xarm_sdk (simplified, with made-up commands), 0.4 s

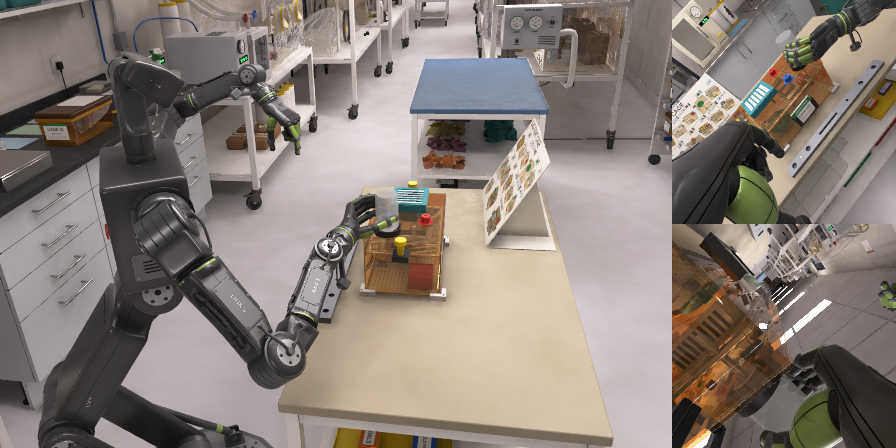R 563 -52 1031, 98 0 19, 1 100 -1, 50, tips 15 13 125, 21 78 125, 4 78 125, -12 78 122, -28 74 109. L 410 314 1111, -1 0 -100, -64 77 0, 47, tips 15 -4 124, 15 -89 125, 6 -43 75, -10 -40 66, -21 -39 59. Base. Camera 25 -1296 1665, 28 86 -44, 94 -33 -5
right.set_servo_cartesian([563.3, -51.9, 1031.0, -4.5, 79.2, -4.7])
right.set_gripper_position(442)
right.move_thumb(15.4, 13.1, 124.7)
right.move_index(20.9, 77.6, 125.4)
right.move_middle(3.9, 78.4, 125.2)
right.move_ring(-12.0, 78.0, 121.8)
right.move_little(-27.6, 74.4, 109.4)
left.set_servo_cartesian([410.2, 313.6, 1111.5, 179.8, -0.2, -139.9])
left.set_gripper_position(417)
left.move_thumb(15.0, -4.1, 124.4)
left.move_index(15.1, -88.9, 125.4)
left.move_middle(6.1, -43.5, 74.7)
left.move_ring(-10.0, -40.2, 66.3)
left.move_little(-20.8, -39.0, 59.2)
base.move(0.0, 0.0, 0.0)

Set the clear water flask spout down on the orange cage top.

right.set_servo_cartesian([563.0, -52.2, 1023.1, -4.5, 79.2, -4.9])
right.set_gripper_position(311)
right.move_thumb(14.8, 27.2, 123.3)
right.move_index(21.0, 69.8, 124.4)
right.move_middle(4.1, 74.9, 124.7)
right.move_ring(-12.4, 75.8, 121.6)
right.move_little(-27.6, 74.2, 109.4)
left.set_servo_cartesian([410.3, 313.6, 1111.4, 179.8, -0.2, -139.9])
left.set_gripper_position(418)
left.move_thumb(14.9, -4.2, 124.3)
left.move_middle(6.1, -43.5, 74.8)
left.move_ring(-10.1, -40.6, 66.6)
left.move_little(-20.9, -39.0, 59.6)
